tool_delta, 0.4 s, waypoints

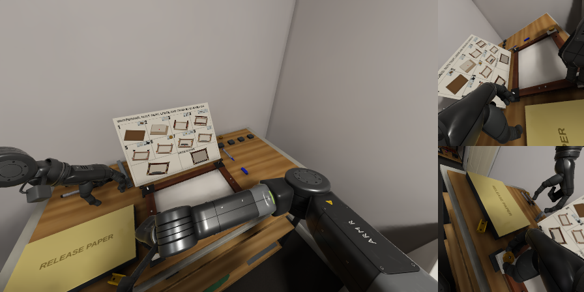R -177 481 170, 0 100 0, -87 0 49, 19, tips 15 31 124, 24 65 125, 5 64 125, -10 43 56, -22 42 51. L -348 399 287, 0 100 0, -61 0 -79, 51, tips 15 -13 124, 24 -80 126, 6 -80 126, -10 -40 66, -21 -39 60. Base. Head 0 30. Camera 534, 0 58 81, 100 0 0

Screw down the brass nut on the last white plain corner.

R502500499500500576485t503519494i498490497m500489496r500500500l501500500 L500500500t500500500i500501500m500501500r500500500l500500500 E499500
